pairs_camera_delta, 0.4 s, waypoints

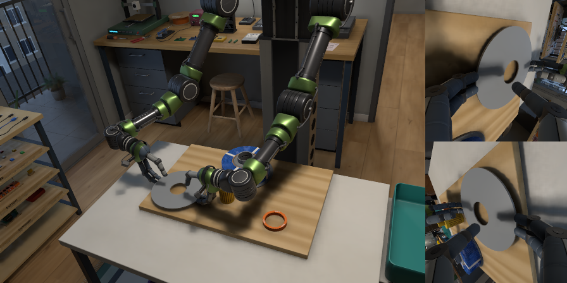R -197 128 1306, 64 77 4, -50 38 78, 53, tips 0 -34 145, 12 36 146, -12 36 147. L -62 170 1218, -47 41 78, -67 -75 -1, 53, tips 0 34 145, 12 -36 147, -12 -36 147. Base. Camera 1681, -12 -82 -56

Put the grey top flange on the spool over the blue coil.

R: position x=+4 y=-1 z=-3 rotation rx=-0.5 ry=+0.1 rz=-0.1 grip=-15 thumb thumb_x=+0 thumb_y=+0 thumb_z=+0 index index_x=+0 index_y=-6 index_z=+0 middle middle_x=+0 middle_y=-5 middle_z=-1 | L: position x=-2 y=-3 z=+1 rotation rx=-0.4 ry=+0.3 rz=+0.5 grip=-15 thumb thumb_x=+0 thumb_y=+0 thumb_z=+0 index index_x=+0 index_y=+6 index_z=+0 middle middle_x=+0 middle_y=+6 middle_z=+0 | base forward=+0 left=+0 turn_left=+0.0
